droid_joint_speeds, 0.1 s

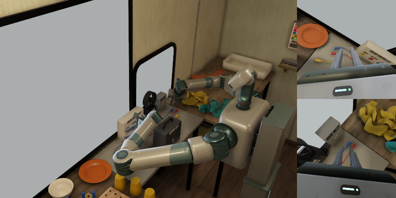R joints 68 50 -74 113 45 -100 -65, 653 -365 107, 39 -36 -85, -83 -54 -15, 24. L joints 73 41 -79 128 34 -96 -60, 647 183 168, 70 8 -71, 49 -77 40, 32. Torso joints 658. Base. Camera -282 1315 1336, 48 -70 -53, -81 -58 3

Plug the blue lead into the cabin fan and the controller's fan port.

[-0.01, -0.34, -0.05, -0.74, 0.03, -0.25, 0.18, 0.81, -0.05, -0.26, 0.06, -0.38, 0.13, -0.41, 0.40, 0.75, 0.000, 0.000, 0.000, 0.00]
